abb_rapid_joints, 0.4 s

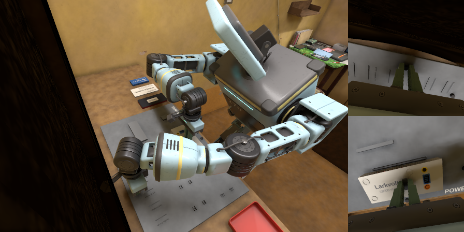R joints 129 17 -86 111 96 -93 94, 410 -9 868, 0 0 -100, 2 -100 0, 11. L joints 128 2 -93 34 -86 91 -147, 690 92 845, 0 0 -100, 1 -100 0, 11. Torso joints 292. Base. Camera 754 408 1483, -39 -62 -68, -87 49 5
T_ROB_R: MoveAbsJ [128.7,16.5,-85.8,111.3,96.2,-93.3,94.0], vmax, fine, tool0;
T_ROB_R: g_MoveTo 10.8;
T_ROB_L: MoveAbsJ [127.6,1.8,-92.7,34.3,-85.8,91.4,-146.7], vmax, fine, tool0;
T_ROB_L: g_MoveTo 10.6;
Set_torso [292.0];
Set_base [0.0,0.0,0.0];

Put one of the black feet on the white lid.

T_ROB_R: MoveAbsJ [127.6,16.6,-86.8,111.6,94.8,-92.6,94.0], vmax, fine, tool0;
T_ROB_R: g_MoveTo 0.0;
T_ROB_L: MoveAbsJ [127.5,1.4,-92.7,33.6,-85.7,91.4,-147.1], vmax, fine, tool0;
T_ROB_L: g_MoveTo 0.0;
Set_base [0.0,0.1,0.0];
